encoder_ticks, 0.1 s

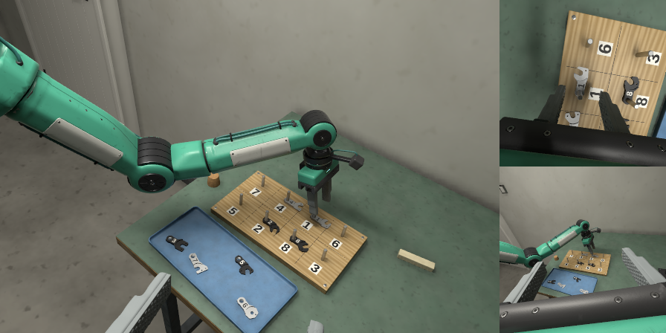R joints 44 27 -11 116 -87 78 -21, 553 -109 1341, 21 94 -26, 98 -21 3, 110. L joints 36 15 10 66 17 -95 133, 711 426 904, 20 -14 -97, -56 -83 1, 49. Torso joints 777. Camera 565 -244 1617, -4 73 -68, 99 11 6
2549,2360,1922,3372,1055,2938,1804,110,2462,2215,2163,2795,2238,970,3556,49,777

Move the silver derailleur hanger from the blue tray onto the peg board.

2549,2360,1922,3373,1055,2938,1805,110,2454,2224,2162,2885,2252,884,3583,89,777
